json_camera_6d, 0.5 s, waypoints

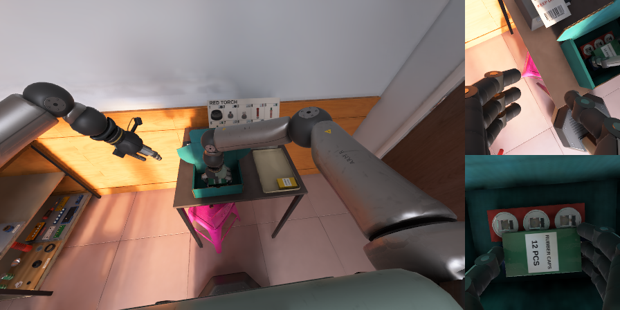R -74 119 765, -2 49 87, 99 -10 8, 87, tips 0 -53 145, 23 47 147, 0 51 147, -23 52 146. L -325 1 621, 25 39 89, 91 23 -35, 50, tips 0 35 145, 23 -33 147, 0 -33 147, -23 -33 147. Base. Camera 1489, 0 -69 -73
{"right": {"position": [-0.074, 0.119, 0.765], "rotation": [-0.125, -0.869, 0.479, 0.992, -0.097, 0.082], "gripper": 0.087, "thumb": [0.000, -0.053, 0.145], "index": [0.023, 0.047, 0.147], "middle": [0.000, 0.051, 0.147], "ring": [-0.023, 0.052, 0.146]}, "left": {"position": [-0.325, 0.001, 0.621], "rotation": [0.339, -0.893, 0.297, 0.907, 0.227, -0.354], "gripper": 0.050, "thumb": [0.000, 0.035, 0.145], "index": [0.023, -0.033, 0.147], "middle": [0.000, -0.033, 0.147], "ring": [-0.023, -0.033, 0.147]}, "base": [0.000, 0.000, 0.000]}

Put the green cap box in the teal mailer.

{"right": {"position": [-0.074, 0.108, 0.755], "rotation": [-0.124, -0.868, 0.481, 0.992, -0.095, 0.084], "gripper": 0.099, "thumb": [0.000, -0.061, 0.145], "index": [0.023, 0.058, 0.147], "middle": [0.000, 0.059, 0.147], "ring": [-0.023, 0.059, 0.146]}, "left": {"position": [-0.325, 0.001, 0.621], "rotation": [0.339, -0.892, 0.297, 0.907, 0.227, -0.353], "gripper": 0.050, "thumb": [0.000, 0.035, 0.145], "index": [0.023, -0.033, 0.147], "middle": [0.000, -0.033, 0.147], "ring": [-0.023, -0.033, 0.147]}, "base": [0.000, 0.000, 0.000]}
